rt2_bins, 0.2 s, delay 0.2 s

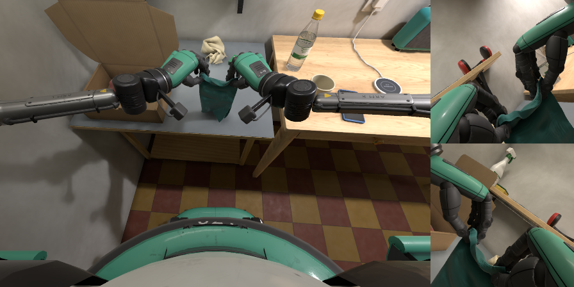R 511 -45 204, 52 32 -79, 68 41 61, 0, tips 15 36 125, 20 50 126, 5 49 126, -12 47 122, -28 49 109. L 520 39 202, 49 -37 -79, -63 47 -61, 0, tips 17 -45 122, 22 -58 125, 4 -55 124, -13 -52 122, -28 -54 109. Base. Head 0 55. Camera 129 0 542, 45 0 -89, 0 -100 0

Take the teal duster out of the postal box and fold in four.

0 139 128 136 125 133 128 254 128 128 128 128 128 128 128 128 128 128 128 128 128 128 128 139 128 136 132 133 128 255 128 128 128 128 128 128 128 128 128 128 128 128 128 128 128 128 128 128 128 128
